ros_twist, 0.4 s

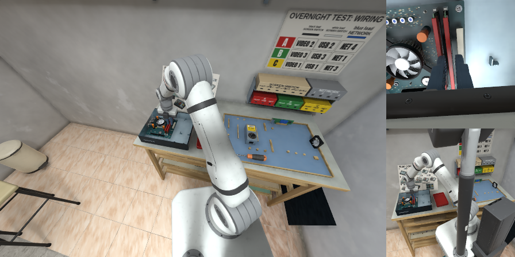R 592 221 913, -1 0 -100, -33 -94 0, 13. Base. Camera 0 141 1536, 64 -8 -76, -12 -99 0

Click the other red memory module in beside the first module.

twist: {linear: {x: 0.002, y: 0.001, z: 0.005}, angular: {x: 0.00, y: 0.00, z: 0.00}}
gripper: {position: 0.010}
cmd_vel: {linear: {x: 0.000, y: 0.000}, angular: {z: 0.000}}
